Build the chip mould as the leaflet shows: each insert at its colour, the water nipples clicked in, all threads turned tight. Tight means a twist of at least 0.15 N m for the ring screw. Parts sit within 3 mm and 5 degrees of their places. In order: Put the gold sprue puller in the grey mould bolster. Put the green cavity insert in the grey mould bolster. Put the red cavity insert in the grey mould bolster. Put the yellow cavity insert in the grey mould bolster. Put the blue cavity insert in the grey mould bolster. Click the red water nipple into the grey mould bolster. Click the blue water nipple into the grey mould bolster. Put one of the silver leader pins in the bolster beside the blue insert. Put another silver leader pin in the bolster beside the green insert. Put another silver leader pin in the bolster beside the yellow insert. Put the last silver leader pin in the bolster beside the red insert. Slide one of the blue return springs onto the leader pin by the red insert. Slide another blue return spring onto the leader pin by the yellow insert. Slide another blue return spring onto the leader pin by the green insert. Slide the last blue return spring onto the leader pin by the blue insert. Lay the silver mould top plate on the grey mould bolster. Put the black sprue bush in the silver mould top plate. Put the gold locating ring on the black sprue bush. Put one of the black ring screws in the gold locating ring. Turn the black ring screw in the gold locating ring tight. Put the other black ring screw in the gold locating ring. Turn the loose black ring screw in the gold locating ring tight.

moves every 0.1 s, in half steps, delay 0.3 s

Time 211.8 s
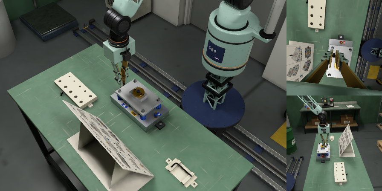C548 R473757507504600494576501564011e536587560

R526512499476498478500
R514516499484500486500
R506514499
hold
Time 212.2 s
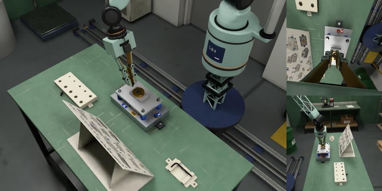C548 R482758508524593472575501566011e528590568

R500504500
R500502500500498500500
hold
hold
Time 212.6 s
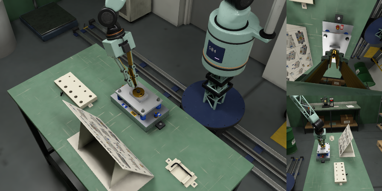C548 R483760507528590468575500566011e526592569

R502502500
R502506500
R502510500
R500512500
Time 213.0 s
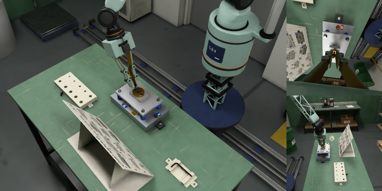C548 R483760507528590468575500567011e525592569

R500512500498502500500
R500512500
R500510500
R500510500
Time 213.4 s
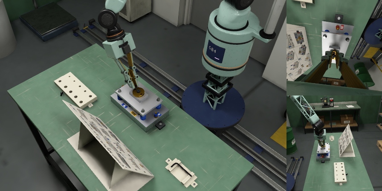C548 R483762507528590468575500567011e524593568

R500510502
R500508500
R500500500
hold
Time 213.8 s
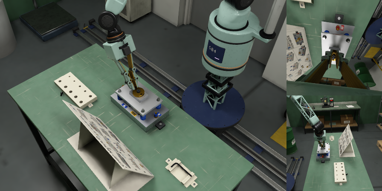C548 R483764507528590467575501566011e523594568

hold
hold
hold
hold
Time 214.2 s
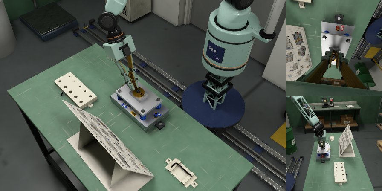C548 R483765507528590467575501566011e523594568

R500500500500500500510
R500500500500500500506
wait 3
R500500500504492502500
R500500498509480507500
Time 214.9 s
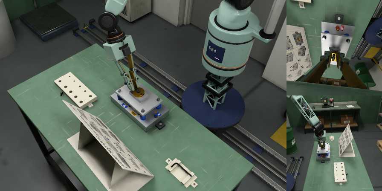C548 R483765507528590467575501566018e523594568

R501498494511470511500
R501498494514462515500
R499500494514458517500
R499500492514456519500
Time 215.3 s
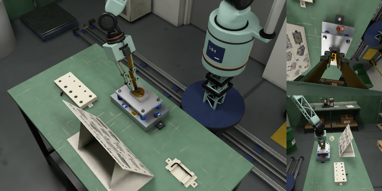C548 R483765507528592473569500573018e525594565

R501500492512456521500
R501498492510456521500
R501498494508456521500
R501500494506456521500
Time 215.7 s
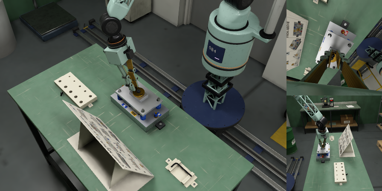C548 R483764506523597488544500590018e531593557

R501498494506458521500
R501498494504462520500
R499498494502472516500
R500498496501484510482
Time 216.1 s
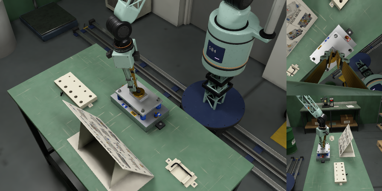C548 R483764505510599498514501599018e538590552

R500500502500514504500
R501500506500552502500
R501500508500576502500
R503500510502582500500
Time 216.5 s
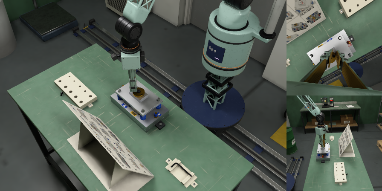C548 R483764504501600500497500600015e542588551

R503500510502584498500
R505500508500584500500
R507500507502584500500
R507500507502582500500
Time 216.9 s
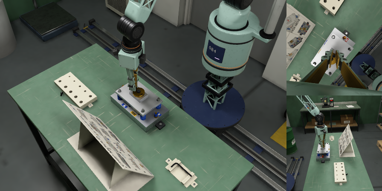C548 R484764505500600500549500587011e542587552

R507500505500582498500
R509500505500584498500
R508500503500584498500
R506500501502552498510
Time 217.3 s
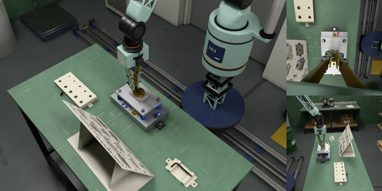C548 R485764507499600500590501543011e543586553

R500500500502488498506
R494500501500436498500
R492498499500416498500
R490498497500416500500
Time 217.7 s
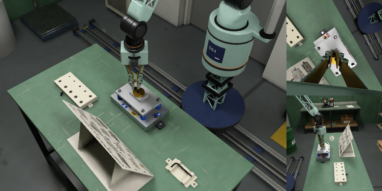C548 R486764507499600501600501500017e543586553

R491500495500416500500
R493500495500416500500
R493500493500416500500
R495500492500418500500
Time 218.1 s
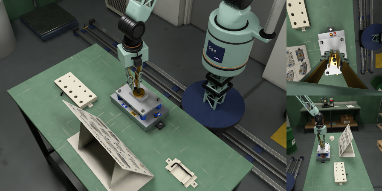C548 R485763507500600500583500555018e542587553

R497500492500418500500
R499500492500418500500
R499500492500438500482
R500502500500498500500
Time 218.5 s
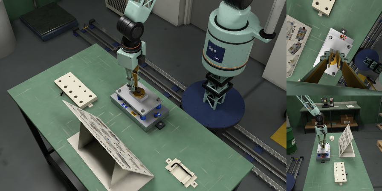C548 R483763505500600500536500593018e542588552

R501502506500556500500
R501500510500582500500
R503500510500586500500
R505500508500584500500
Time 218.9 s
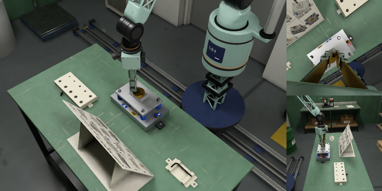C548 R483763504500600500514500599012e542588552

R507500507500584500500
R507500505502582500500
R507500505502582498500
R509500505500584498500
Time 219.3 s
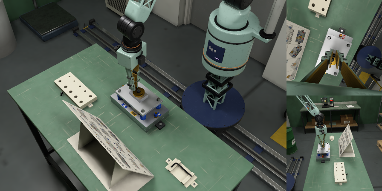C548 R484764506499600500569501572011e542587553

R508500503500584498500
R508500501502572498510
R502500500502514498506
R496500500500452498500
